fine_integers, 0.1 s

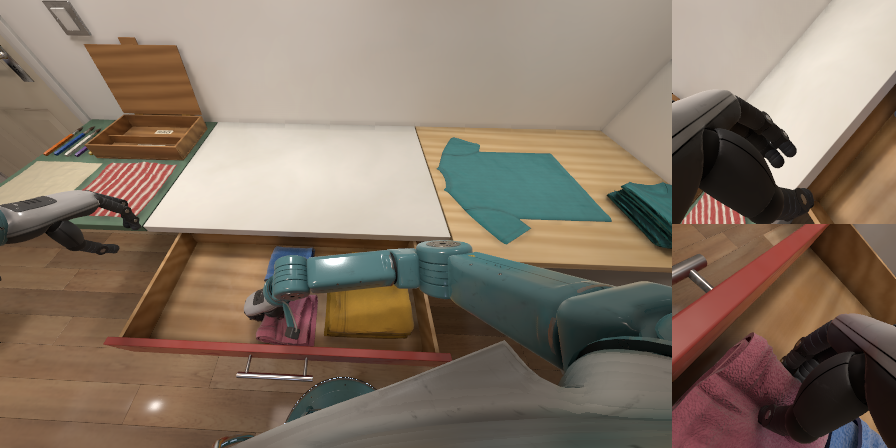R 375 84 23, -4 -11 -99, 33 94 -12, 20, tips 15 30 124, 21 64 124, 5 65 125. L 509 285 285, 14 -9 -99, -83 54 -17, 33, tips 15 -23 124, 21 -71 126, 4 -71 126. Base. Head -17 52. Camera 167 -22 621, 59 -18 -79, -29 -96 0
37493,8440,2251,-5317,-30739,1851,1997,1468,2956,12404,2130,6445,12418,472,6462,12459,50857,28532,28452,-14551,26824,-2290,3345,1459,-2286,12421,2131,-7138,12576,388,-7124,12567,0,0,0,-2983,9074

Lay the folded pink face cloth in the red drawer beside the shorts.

37710,8815,3448,-5322,-30753,1643,2862,1508,2558,12278,2130,6845,12518,472,6862,12559,50871,28557,28454,-14551,26824,-2292,3327,1485,-2329,12426,2126,-7102,12573,393,-7089,12562,5,7,2,-2971,9072
